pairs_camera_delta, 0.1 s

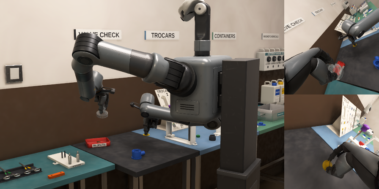R 31 210 1945, -16 97 19, 47 -9 88, 8, tips 17 28 124, 25 62 125, 6 44 68, -13 41 61. L -192 69 1655, -7 90 44, -16 42 -89, 24, tips 16 -26 123, 25 -67 125, 6 -68 124, -14 -43 56. Base. Camera 574, -1 -99 -15

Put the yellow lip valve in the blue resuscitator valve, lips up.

R: position x=-9 y=-1 z=-40 rotation rx=-0.2 ry=-15.8 rz=-2.4 grip=-8 thumb thumb_x=+1 thumb_y=+6 thumb_z=-2 index index_x=+0 index_y=-6 index_z=-2 middle middle_x=+0 middle_y=+0 middle_z=+0 ring ring_x=+0 ring_y=+0 ring_z=-1 | L: position x=+0 y=+0 z=+0 grip=-15 thumb thumb_x=+3 thumb_y=-25 thumb_z=-8 index index_x=-1 index_y=+13 index_z=-4 middle middle_x=+0 middle_y=+14 middle_z=-5 ring ring_x=+0 ring_y=+0 ring_z=+0 | base forward=+0 left=+0 turn_left=+0.0
